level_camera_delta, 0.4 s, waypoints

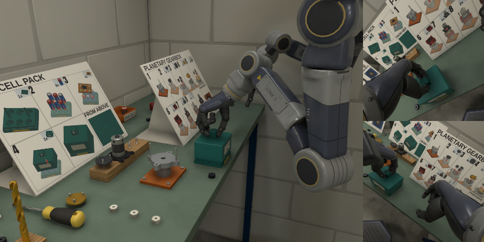R 194 307 1012, -5 97 -24, -98 0 22, 21, tips 15 22 124, 15 72 125, 7 43 74, -10 40 66, -21 39 60. L 91 351 860, 0 100 0, 92 0 -40, 17, tips 15 -31 124, 23 -63 125, 6 -63 125, -10 -43 56, -22 -42 51. Base. Camera 439, 0 34 94, 100 1 0

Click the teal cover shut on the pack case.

R500500500500500500501t500500500i500499500m500500500r500500500l501501500 L501510500500500500485t501483494i499509497m500508497r500501500l500500500 B500500500
